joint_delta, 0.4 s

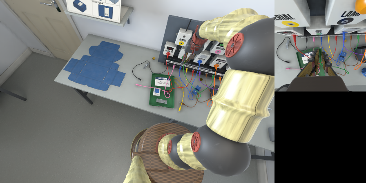R joints 11 3 36 88 -1 43 5, 612 -120 247, 17 -5 -98, -27 -96 0, 11. Torso joints 188. Base. Camera 39 194 907, 43 2 -90, 5 -100 0

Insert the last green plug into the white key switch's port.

R502576509446508460479489 B500500500
